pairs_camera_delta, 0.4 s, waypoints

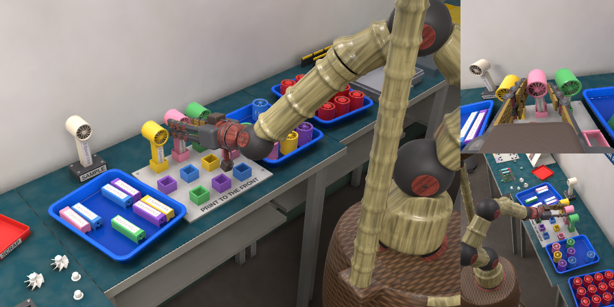R -123 -75 1374, -65 -18 74, 75 -32 58, 47. Base. Camera 1660, -1 -82 -58

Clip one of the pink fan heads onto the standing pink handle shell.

position x=+0 y=+6 z=+5 rotation rx=+0.0 ry=+0.0 rz=-0.1 grip=+15 | base forward=+0 left=+0 turn_left=+0.0
